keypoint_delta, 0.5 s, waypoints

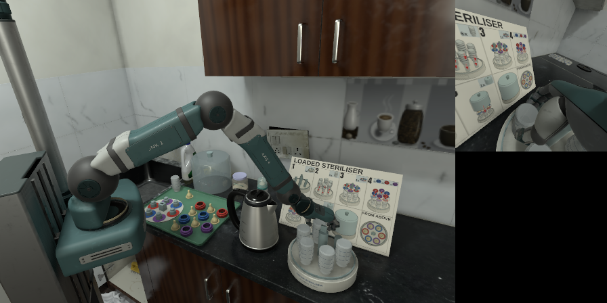R 291 625 769, 9 91 40, 97 2 -26, 51, tips 15 13 124, 24 79 125, 7 79 125. Base. Camera 752, -3 38 92, 100 7 0

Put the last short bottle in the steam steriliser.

R499478500496500502505500499t500499500i500502500m500502500 B500500500
